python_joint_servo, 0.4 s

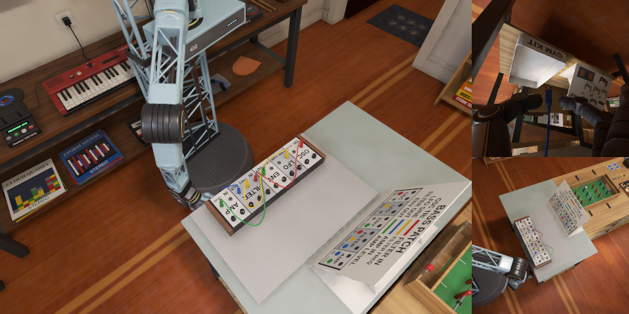R joints 48 102 -7 90 -60 -56 -99, 483 -300 505, 66 23 -71, -32 95 1, 26, tips 0 -26 157, 30 125 157, 0 24 160, -30 125 157. Torso joints 660. Base. Camera 941 -616 1787, -42 39 -82, 74 67 -6
arm.servo_j([0.839, 1.772, -0.129, 1.573, -1.055, -0.986, -1.725])
arm.gripper.move(0.026)
arm.move_thumb(0.000, -0.026, 0.157)
arm.move_index(0.030, 0.125, 0.157)
arm.move_middle(0.000, 0.024, 0.160)
arm.move_ring(-0.030, 0.125, 0.157)
torso.move(0.660)
base.move(0.000, 0.000, 0.000)

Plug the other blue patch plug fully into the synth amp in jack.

arm.servo_j([0.835, 1.770, -0.126, 1.574, -1.051, -0.983, -1.725])
arm.gripper.move(0.013)
arm.move_thumb(0.000, -0.020, 0.157)
arm.move_middle(0.000, 0.015, 0.160)
